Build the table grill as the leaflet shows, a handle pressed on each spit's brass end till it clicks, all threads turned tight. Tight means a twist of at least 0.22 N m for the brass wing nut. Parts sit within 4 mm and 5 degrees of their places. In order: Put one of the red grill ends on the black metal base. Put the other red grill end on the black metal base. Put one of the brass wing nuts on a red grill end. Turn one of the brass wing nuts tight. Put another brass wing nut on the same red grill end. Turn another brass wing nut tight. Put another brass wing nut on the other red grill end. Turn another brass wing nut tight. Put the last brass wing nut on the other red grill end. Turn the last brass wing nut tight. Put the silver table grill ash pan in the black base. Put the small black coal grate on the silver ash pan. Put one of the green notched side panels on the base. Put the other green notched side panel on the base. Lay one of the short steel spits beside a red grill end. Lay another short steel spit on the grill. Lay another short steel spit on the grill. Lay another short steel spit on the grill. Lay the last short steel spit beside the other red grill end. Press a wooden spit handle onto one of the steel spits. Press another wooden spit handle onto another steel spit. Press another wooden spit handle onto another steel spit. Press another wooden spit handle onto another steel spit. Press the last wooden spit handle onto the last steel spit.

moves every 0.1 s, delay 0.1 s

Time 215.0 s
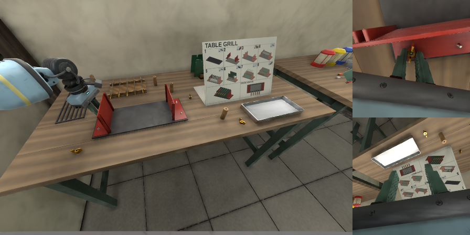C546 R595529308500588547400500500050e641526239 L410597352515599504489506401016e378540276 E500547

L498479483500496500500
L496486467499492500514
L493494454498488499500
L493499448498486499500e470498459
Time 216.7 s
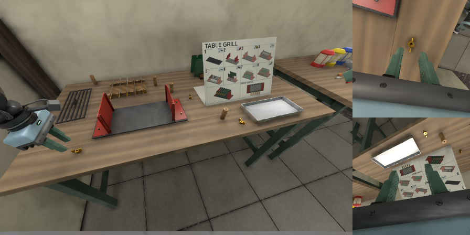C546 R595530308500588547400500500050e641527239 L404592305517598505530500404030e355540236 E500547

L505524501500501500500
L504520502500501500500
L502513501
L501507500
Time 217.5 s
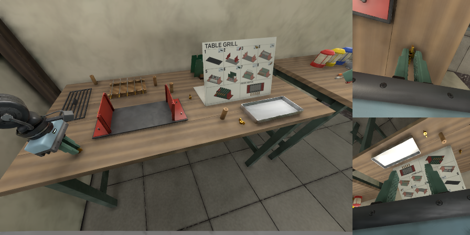C546 R595530308500588547400500500050e641527239 L406602306517598505528500404011e355542237 E500547

hold
L500501500
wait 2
L500490500
L502480503
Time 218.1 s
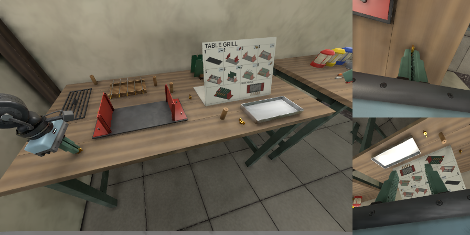C546 R595530308500588547400500500050e641527239 L406602305517598505528500404003e355542237 E500547

L509478516
L517483530500501500500e511492534
L521488537
L520491537501501500500
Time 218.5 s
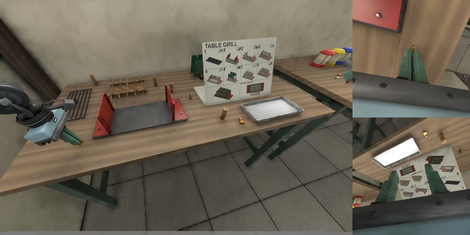C546 R595530308500588547400500500050e641527239 L411593314517598505527500404003e359539249 E500547

L515494528
L510496518
L505498509500501500500
hold
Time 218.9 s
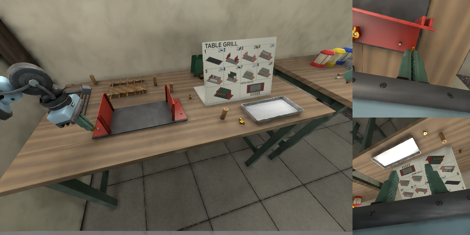C546 R595530308500588547400500500050e641527239 L417591325517598505526500404003e364538258 E500547

hold
L500500500
L500501501
L499506507
L497511512500499499500
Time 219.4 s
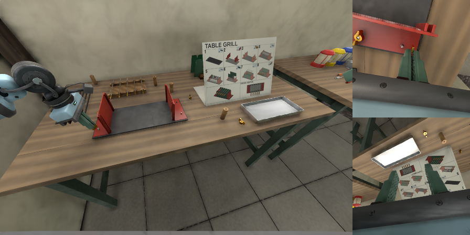C546 R595530308500588547400500500050e641527239 L417591326517598505526500403003e364539259 E500547

L497512512
L499511509500500500500
L500510504
L500509501
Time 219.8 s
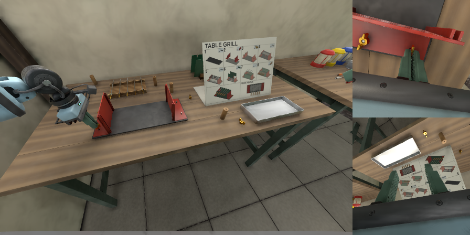C546 R595530308500588547400500500050e641527239 L416596330518598504526500404003e366540261 E500547

L499506500
L500502500
hold
hold
L500502500500500500510
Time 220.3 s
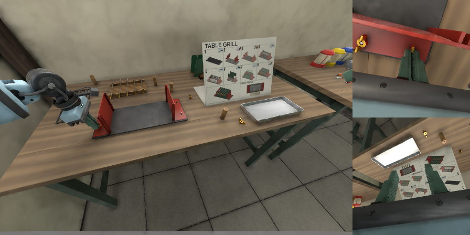C546 R595530308500588547400500500050e641527239 L416598330517598504526500404003e366541262 E500547

L500502500500500500509
hold
hold
L500497500
L500488499
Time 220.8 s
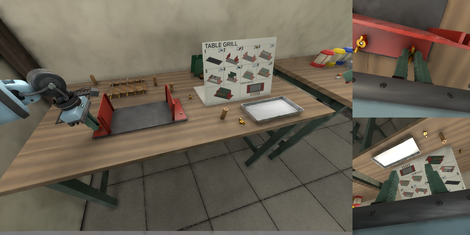C546 R595530308500588547400500500050e641527239 L416598330517598504526500403012e366541262 E500547

L498486492
L494493481e491495485
L494502480500500500488
L496509489
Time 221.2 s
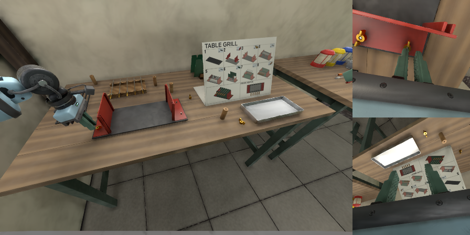C546 R595530308500588547400500500050e641527239 L414594325517598505526500404012e363539256 E500547

L496511499
L493506505
L490502512
L490500522
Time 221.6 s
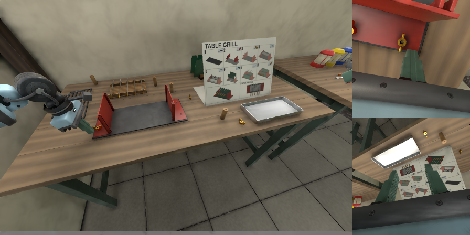C546 R595530308500588547400500500050e641527239 L412598325517598504526500404000e363541256 E500547

L495500525
L501500521
L511500514
L522500510
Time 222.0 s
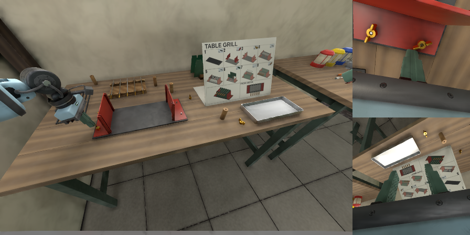C546 R595530308500588547400500500050e641527239 L411598334517598504526499403000e367541263 E500547

L526500505
L522500499
L514500489e499497499
L510500478e492495489
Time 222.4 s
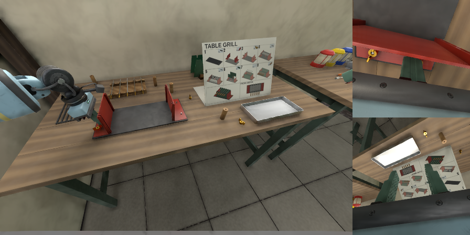C546 R595530308500588547400500500050e641527239 L420598335517598504526500404000e369540266 E500547

L505500475
L499500479
L489501486
L478501490
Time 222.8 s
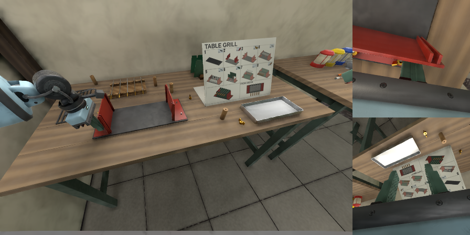C546 R595530309500588547400500500050e641527239 L421598326517598505526500403000e365540260 E500547

L474501494
L478500500
L486499511
L490500523
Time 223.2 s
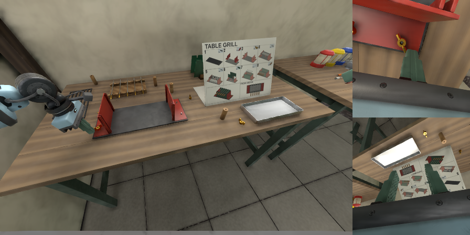C546 R595530308500588547400500500050e641527239 L412598325517598504526500403000e363541257 E500547

L495500526
L501500520
L511500513
L523500510
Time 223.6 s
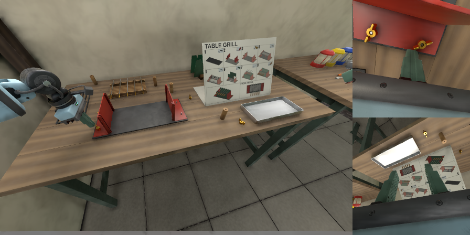C546 R595530308500588547400500500050e641527239 L410598333517598504526500403000e366541262 E500547

L527500506
L522500500
L513500489e499496499
L510500477
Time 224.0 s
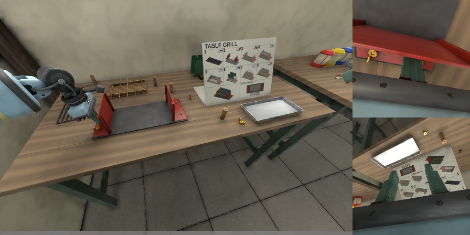C546 R595530308500588547400500500050e641527239 L420598335517598504526500404000e369540266 E500547

L506500474500500500500
L500500479
L489500486
L477501490
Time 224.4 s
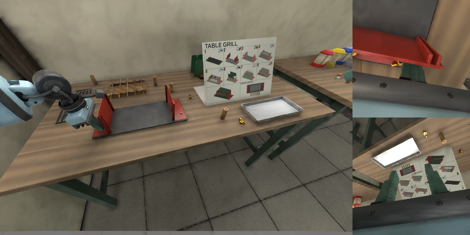C546 R595530308500588547400500500050e641527239 L421598326517598505526500403000e365540260 E500547

L474501494
L478501500
L486500511
L490500523
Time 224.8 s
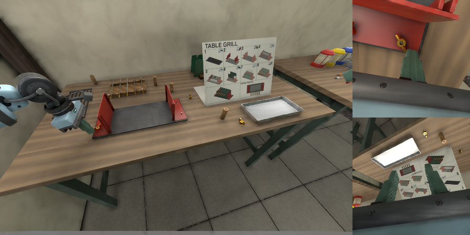C546 R595530308500588547400500500050e641527239 L412598325517598504526500403000e363541257 E500547

L494500524
L496500513
L499500503
hold
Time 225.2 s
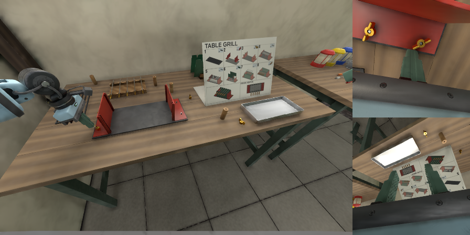C546 R595530308500588547400500500050e641527239 L410598332517598504526500403000e365541260 E500547

hold
hold
L503500505
L507500510
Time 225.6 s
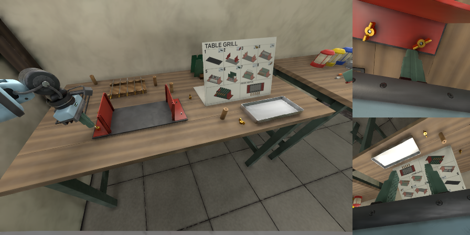C546 R595530308500588547400500500050e641527239 L410598332517598505526500403000e366541261 E500547

L517500511e510497515
L526500509e511495515
L524500503
L517500495
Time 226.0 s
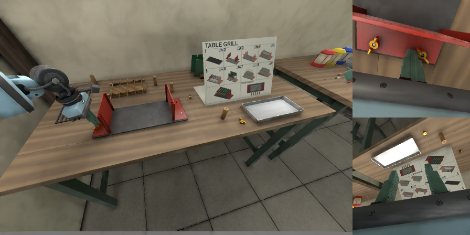C546 R595530308500588547400500500050e641526239 L418598336517598504526500403000e370539267 E500547

L511501483
L509500474
L503500476
L495500483
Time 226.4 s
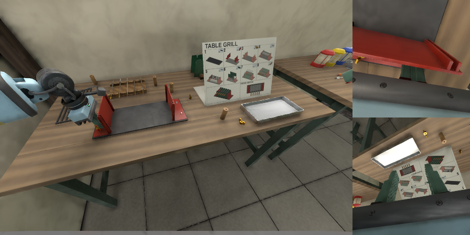C546 R595530308500588547400500500050e641527239 L422598328517598505526500403000e367540262 E500547

L483501489
L474501492
L475501497
L483500505
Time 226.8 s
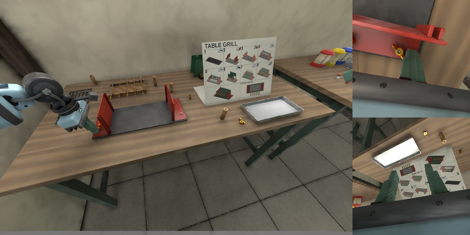C546 R595530308500588547400500500050e641527239 L414598324517598505526500403000e363541256 E500547

L489500517
L492500526
L497500524
L505500517
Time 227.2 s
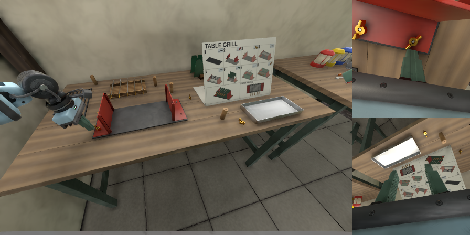C546 R595530308500588547400500500050e641527239 L410598332517598504526500403000e366541261 E500547

L517500511
L526500509e512496517
L524500503
L518499495
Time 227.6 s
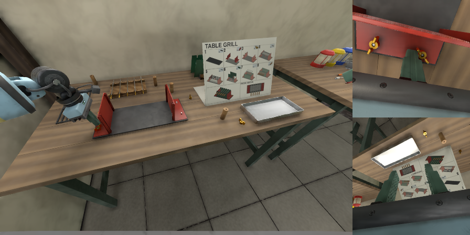C546 R595530308500588547400500500050e641527239 L418598336517598504526500403000e370540267 E500547

L511500483
L508500474
L503500476
L495500483
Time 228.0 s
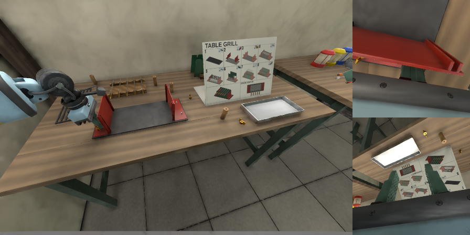C546 R595530308500588547400500500050e641526239 L422598328517598505526500403000e367540262 E500547

L483501489
L474501491
L476501497
L483499502
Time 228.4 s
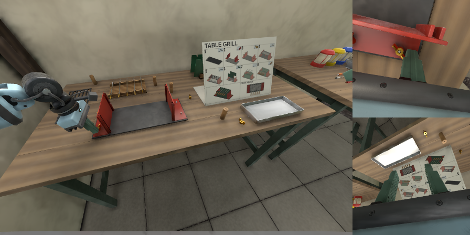C546 R595530308500588547400500500050e641526239 L414598324517598505526500403000e363540256 E500547

L492492503
L499487502500498500519
L509490510498490501500
L516498518497484501500e514493523
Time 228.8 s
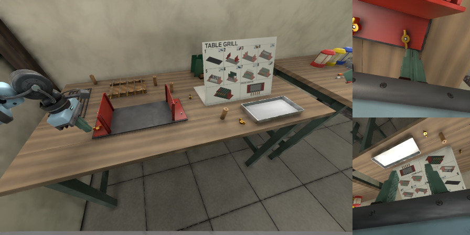C546 R595530308500588547400500500050e641526239 L412595325517598505529500404013e364539258 E500547

L512507515498488501500e510497516
L504512506499495500481
L500511499
L500503500
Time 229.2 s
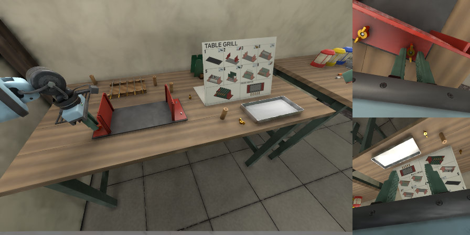C546 R595530308500588547400500500050e640526239 L416598330515599503543497410007e366539262 E500547

hold
L500501500501503500500
L500501500502514501500
L500501500504525501500
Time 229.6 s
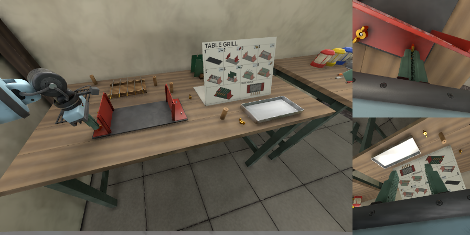C546 R595530308500588547400500500050e641526239 L416598330515599504539498408003e366540262 E500547

L500501500504529501500
L500501500504527501500
L500501500503522501500
L500501500503517501500
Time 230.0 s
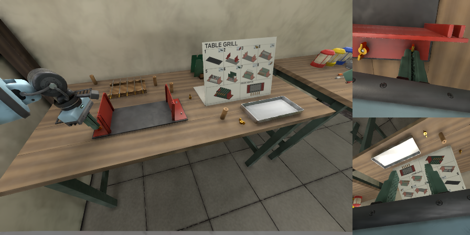C546 R595530308500588547400500500050e641526239 L416598330516599504501504400003e366540262 E500547

L500501499502510501500
hold
hold
R497511506497499500480 L500501499500502500513
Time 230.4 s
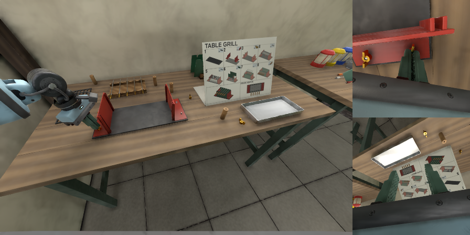C546 R595530308500588547400500500050e641526239 L416598330516599504490506401003e366540262 E500547

R493523513493497500500 L500499499
R488535521489495500500 L500488499
R486543525487494499500 L500473498501501501500e499488498
R485547526486494499500 L497454494505501502500e495482491
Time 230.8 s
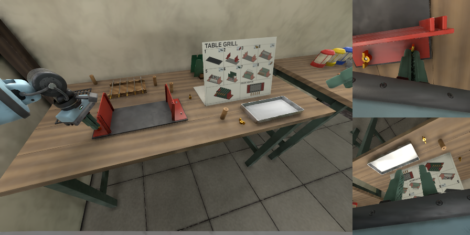C546 R591541315498593536400500494030e638527246 L416597329515599503489505401003e366539261 E500547

R486547525485494499500 L493439488509501502500e490482481
R485549527485493498500 L489446482509501503500e487486475
R484549530486493498500 L488448482510501504500
R485549530486494497500 L488446480512501504500
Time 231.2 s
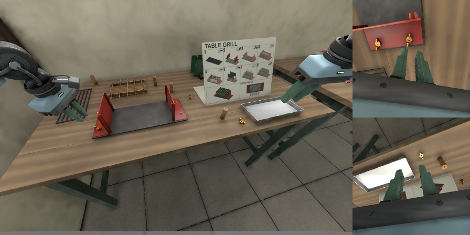C546 R584563327498599513401500484030e630531263 L412574324511598516488517402016e361533252 E500547

R486548528486494497500e470510540 L489445479512500504500
R487544526486494497500e466508538 L488444480511500504500
R488540525488494497500 L488445481511500505500
R491531520491495497500 L488448481511500504500
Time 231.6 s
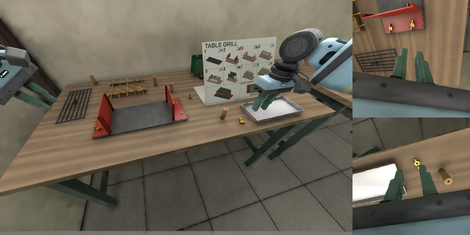C546 R578583339502600491403500475030e615535279 L407549315505594533485534407016e358529243 E500547

R494522513494497498500 L490452482510500504500
R497510507 L492462486507500503500
L495474491505501502500e500492494
R500499500500500500500 L498488496
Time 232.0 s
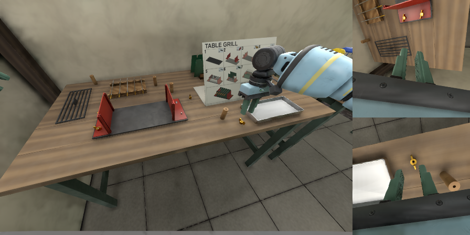C546 R576591344504599483404500472030e609538284 L403531309500589546483545412016e357526239 E500547

R500499500
L500500500
hold
R500502499500499500481
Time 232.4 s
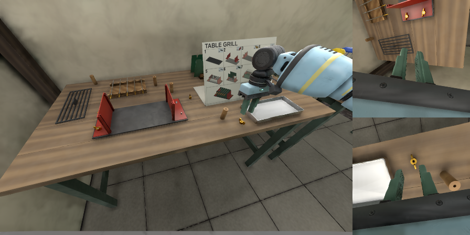C546 R576591344504598483404499472030e609538284 L403529308500588547482546413016e357525238 E500547

R498511497500495499500
R497521494500492499500
R497524494500493500500
R499520496501496500500
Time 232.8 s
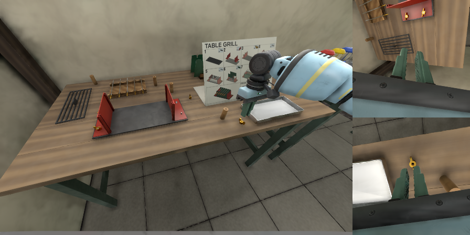C546 R575597342507598483407500464011e610541284 L403529308500588547483546413016e357525238 E500547

R500513498
R501507498
hold
R500501500
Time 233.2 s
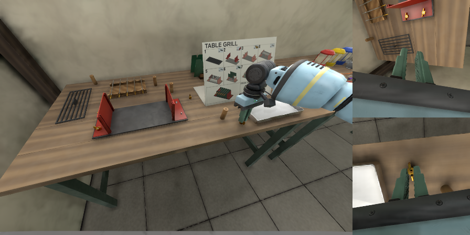C546 R575602341507599485407501462011e611543283 L403529308500588547483546413016e357525238 E500547

R500500501500500500489
hold
R500500500
hold
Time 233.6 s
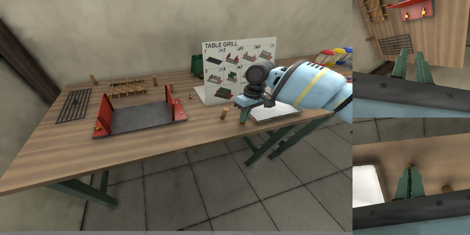C546 R575602341507599485407501462003e611543283 L403529308500588547483546413016e357525238 E500547

hold
hold
R497487498500501500500
R491474495500505500500e500486500
R474475485499518500500e500486499
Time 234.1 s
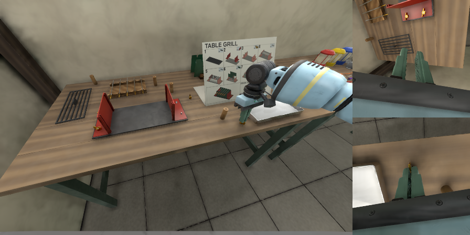C546 R574598341507599485407501464003e611540283 L403529308500588547482546413016e357525238 E500547

R455483474499532501500e499491500
R445489472499539501500e495491503
R441491476499541500500
R438495485499542500500
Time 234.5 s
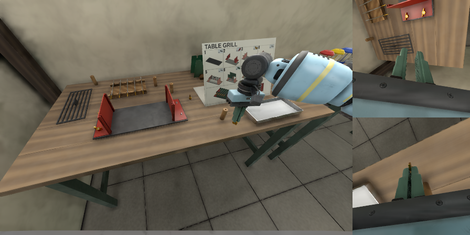C546 R555592331499599483401500510003e608537285 L403530308500588547483546413016e357526238 E500547

R435496497500542500500
R435498510500543500500e461496521
R439499523500543500500e456495520
R448499535500542501500e452497519
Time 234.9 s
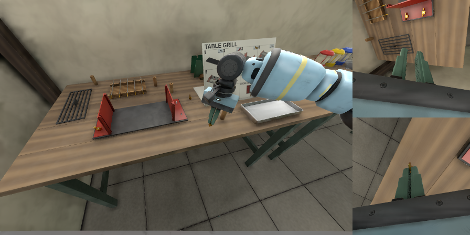C546 R527590331490599487425501567003e593535293 L403529308500589547483546413016e357525238 E500547

R457500542500539501500
R470501538501531500500
R480501528501522500500
R491500516501511500500
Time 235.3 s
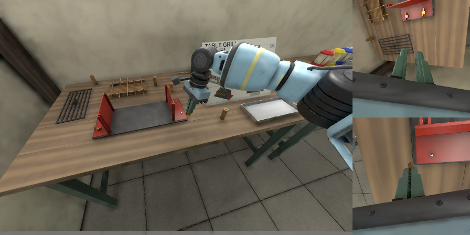C546 R510590347485599494468501595003e575535298 L403529308500588547483546413016e357525238 E500547

R498500506501504500500
hold
hold
hold
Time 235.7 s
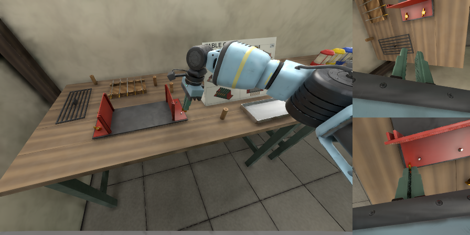C546 R509590349484599496474500597003e574535298 L403529308500588547482546413016e357525238 E500547

hold
hold
R501500501
hold
hold
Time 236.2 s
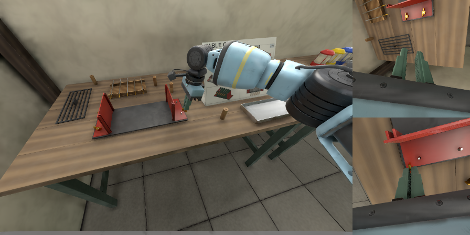C546 R509590349484599496474500597003e574535298 L403529308500588547483546413016e357525238 E500547

hold
R494507504
R489514509499499499500
R488516509
R491514507
